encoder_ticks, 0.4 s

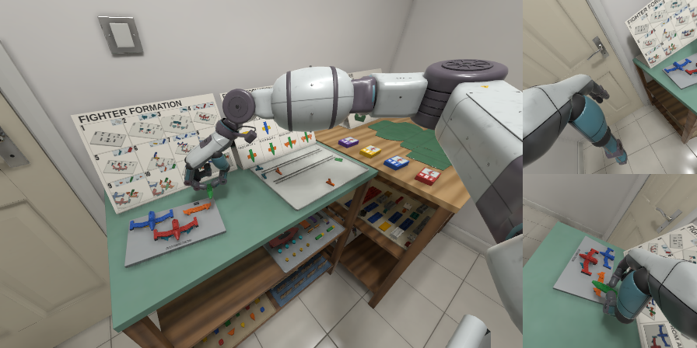R joints 139 57 -106 107 113 -50 -30, 712 -171 75, 0 0 -100, 31 95 0, 1, tips 24 43 134, 27 74 136, 9 55 79. L joints 114 85 -49 137 82 -88 51, 541 345 243, 0 0 -100, -100 0 0, 119, tips 22 14 152, 30 -130 154, 6 -130 154. Torso joints 284. Base. Head -34 36. Camera 249 -49 449, 68 -45 -58, -55 -83 0
3633,2698,837,3270,3334,1483,1705,1,24,43,134,27,74,136,9,55,79,3350,3020,1491,3612,2983,1051,2627,119,22,14,152,30,-130,154,6,-130,154,284,0,0,2048,1665,2454

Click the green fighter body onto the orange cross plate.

3582,2624,851,3220,3364,1484,1613,0,25,48,132,28,69,134,9,55,79,3350,3020,1492,3613,2984,1051,2628,119,22,14,152,30,-130,154,6,-130,154,284,0,0,2048,1667,2455
